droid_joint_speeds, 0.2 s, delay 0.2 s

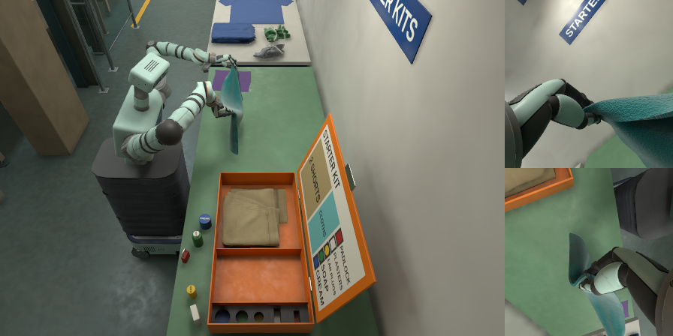R joints 144 60 -95 112 134 -68 -101, 486 -8 316, 78 45 -44, -50 2 -87, 0, tips 11 34 104, 18 39 104, 3 42 105. L joints 113 131 -93 135 42 -32 84, 495 405 306, 71 0 -70, -70 -1 -71, 0, tips 12 -30 105, 18 -42 105, 3 -41 106. Torso joints 161. Base. Camera 585 -1186 1238, 0 67 -74, 100 0 0

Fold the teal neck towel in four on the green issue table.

[-0.11, -0.01, -0.07, 0.36, -0.43, 0.25, 0.33, 1.00, 0.000, 0.000, 0.000, 0.000, 0.000, 0.000, 0.000, 0.000, 0.000, 0.10, 0.18, -0.46, 0.18, -0.51, 0.05, 0.20, 1.00, 0.000, 0.000, 0.000, 0.000, 0.000, 0.000, 0.000, 0.000, 0.000, 0.000, 0.000, 0.000, 0.00]
